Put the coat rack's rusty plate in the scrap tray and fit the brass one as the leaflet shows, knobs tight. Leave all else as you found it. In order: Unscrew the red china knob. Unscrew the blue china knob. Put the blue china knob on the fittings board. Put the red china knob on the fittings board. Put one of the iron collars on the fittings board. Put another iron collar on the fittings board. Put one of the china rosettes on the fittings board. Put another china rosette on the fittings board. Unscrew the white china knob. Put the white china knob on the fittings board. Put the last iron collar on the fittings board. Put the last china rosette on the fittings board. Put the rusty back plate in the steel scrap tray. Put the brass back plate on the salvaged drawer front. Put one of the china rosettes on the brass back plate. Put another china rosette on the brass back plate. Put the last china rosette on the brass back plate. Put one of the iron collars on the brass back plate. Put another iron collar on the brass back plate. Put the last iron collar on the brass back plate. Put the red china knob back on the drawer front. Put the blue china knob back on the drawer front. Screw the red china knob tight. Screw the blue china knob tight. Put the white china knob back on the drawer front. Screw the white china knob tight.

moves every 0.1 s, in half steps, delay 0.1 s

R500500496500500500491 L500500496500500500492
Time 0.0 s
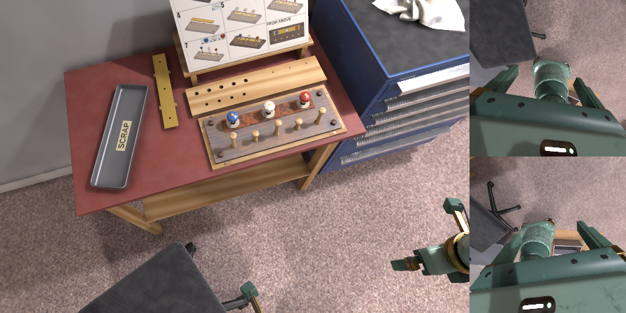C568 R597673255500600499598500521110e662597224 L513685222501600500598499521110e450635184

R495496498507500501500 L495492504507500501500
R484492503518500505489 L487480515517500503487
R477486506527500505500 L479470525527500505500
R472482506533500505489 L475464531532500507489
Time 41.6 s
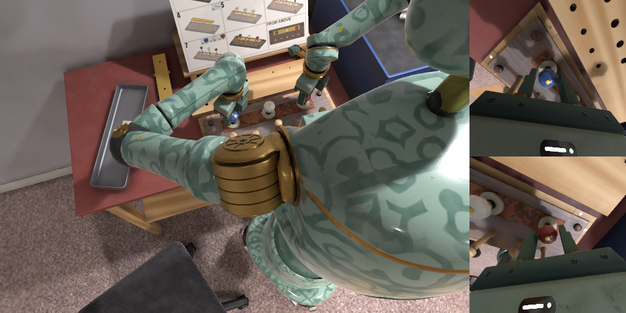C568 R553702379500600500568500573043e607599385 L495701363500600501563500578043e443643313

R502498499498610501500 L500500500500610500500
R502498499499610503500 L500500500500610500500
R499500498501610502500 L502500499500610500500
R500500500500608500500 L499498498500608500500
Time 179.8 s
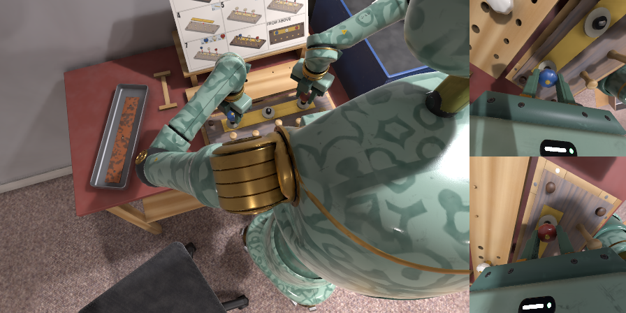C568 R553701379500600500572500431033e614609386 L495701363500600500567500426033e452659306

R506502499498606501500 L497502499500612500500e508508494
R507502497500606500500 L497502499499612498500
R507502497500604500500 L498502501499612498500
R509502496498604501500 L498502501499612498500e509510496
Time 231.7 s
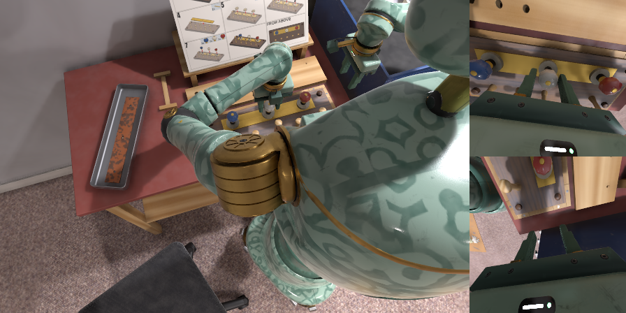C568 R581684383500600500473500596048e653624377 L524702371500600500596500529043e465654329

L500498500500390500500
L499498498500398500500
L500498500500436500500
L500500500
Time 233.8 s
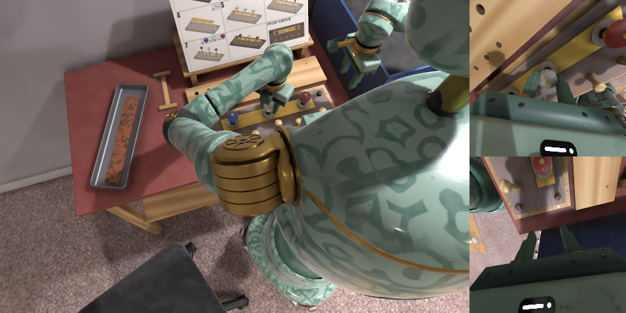C568 R581684383500600500473500596048e653624377 L524702371500600501578501437033e466655328

L499498498497610499500
L499498498497610499500
L499498498497610499500
L499498498497610499500e505504497
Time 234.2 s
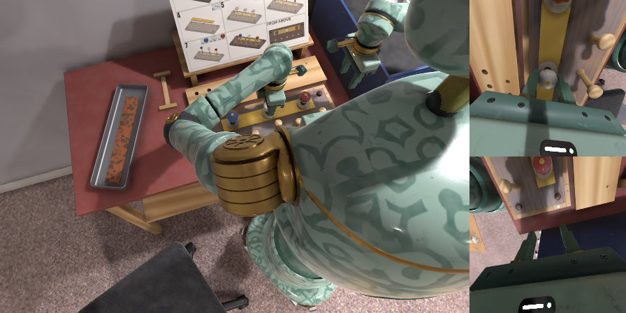C568 R581684383500600500473500596048e653624377 L524702371500600501507501400033e466657328

L499498498496608500500
L499498498496610502500
L499498498498610501500e506504499
L499498498498610501500
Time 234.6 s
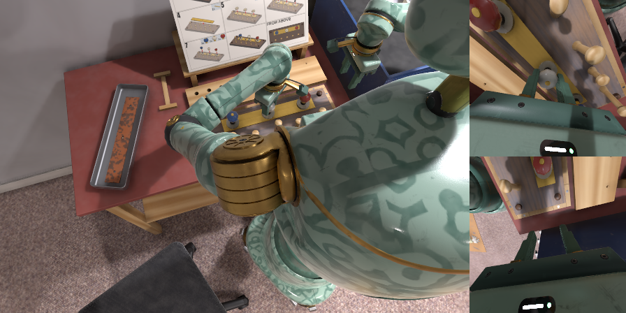C568 R581684383500600500473500596048e653624377 L524702371501600501432501427033e467657327

L499498498498610501500
L499498498498610501500e507504501
L500498500498610501500
L502498499498610501500
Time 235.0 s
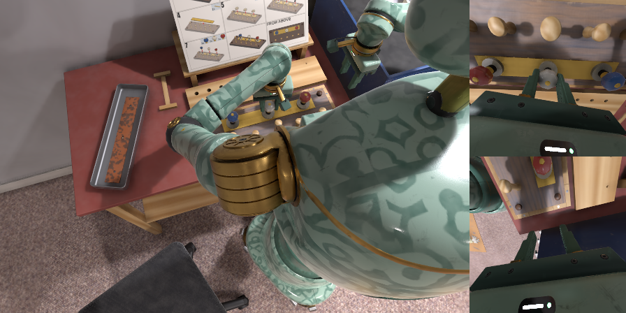C568 R581684383500600500473500596048e653624377 L524702371501600501400501500033e468659326

L502498499498610501500e507504501
L502498499498610501500
L502498499498610501500
L502498499500610500500e505506497
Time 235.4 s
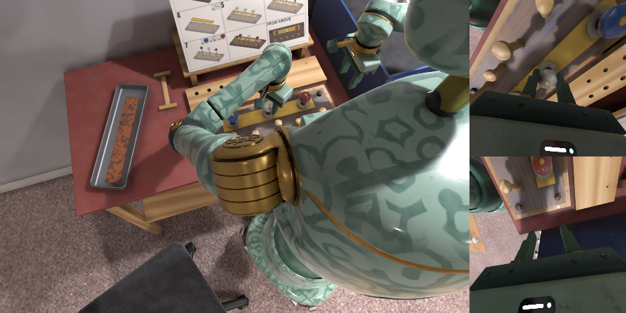C568 R581684383500600500473500596048e653624377 L524702371501600500432501573033e469660326

L502498499500604500500
L502498499500564500500
L502498499500524500500
hold
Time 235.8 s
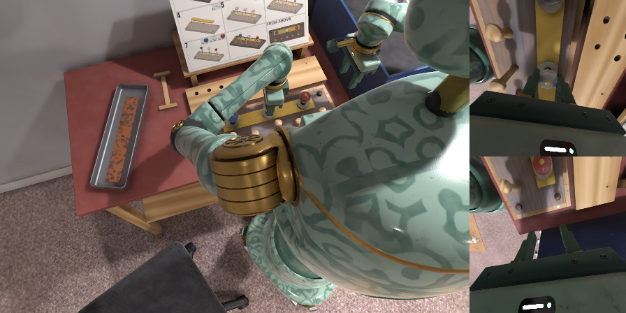C568 R581684383500600500473500596048e653624377 L524702371500600500494500600033e470661325

hold
L502498499500496500510
L502498499500484500500
L501500497500448500500
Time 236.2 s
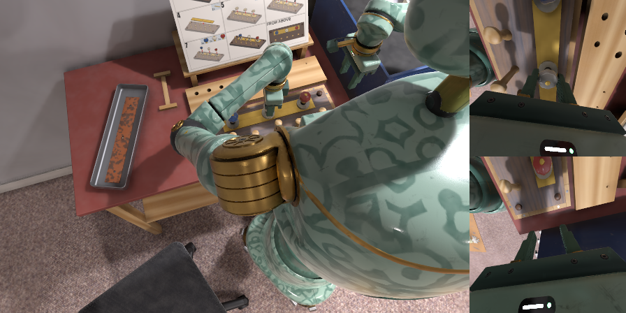C568 R581684383500600500473500596048e653624377 L524702371500600500496500600035e470661325

L499500498500412500500e498498501
L497500499501394502500
L500500500501390502500
L500498500500390500500e496496502
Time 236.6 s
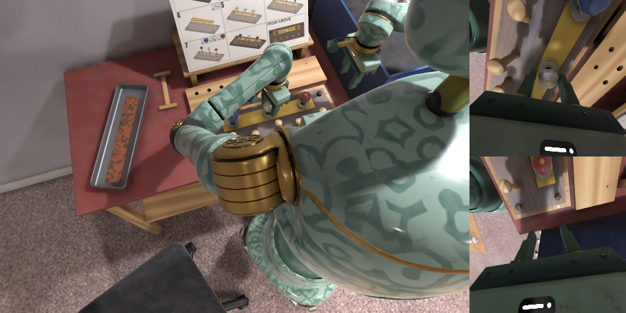C568 R581684383500600500473500596048e653624377 L524702371500600500443500582043e469660326

L500498500500390500500
L501500497501390502500
L499500498501392502500e498498501
L500498500503392501500
